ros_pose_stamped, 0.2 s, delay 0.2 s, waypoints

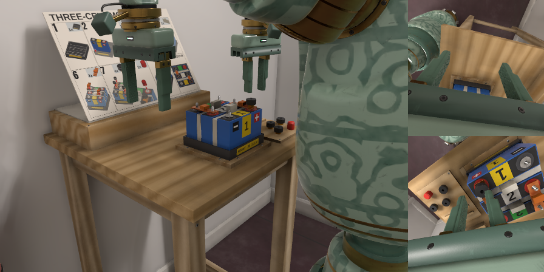R 328 -47 155, 0 0 -100, 31 95 0, 30. L 354 255 183, -1 0 -100, 100 0 -1, 80. Base. Camera -107 615 336, 63 -69 -36, -74 -67 -2
right_pose: {position: {x: 0.3284, y: -0.0470, z: 0.1554}, orientation: {x: 0.156, y: 0.988, z: -0.001, w: 0.000}}
right_gripper: {position: 0.0296}
left_pose: {position: {x: 0.3545, y: 0.2554, z: 0.1835}, orientation: {x: -0.709, y: -0.706, z: 0.003, w: 0.003}}
left_gripper: {position: 0.0798}
base: {forward: 0.0000, left: 0.0000, turn_left: 0.000}

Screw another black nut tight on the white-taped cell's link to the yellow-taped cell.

right_pose: {position: {x: 0.3249, y: -0.0666, z: 0.1541}, orientation: {x: -0.040, y: 0.999, z: -0.001, w: 0.000}}
left_pose: {position: {x: 0.3544, y: 0.2546, z: 0.1837}, orientation: {x: -0.708, y: -0.707, z: 0.004, w: 0.002}}
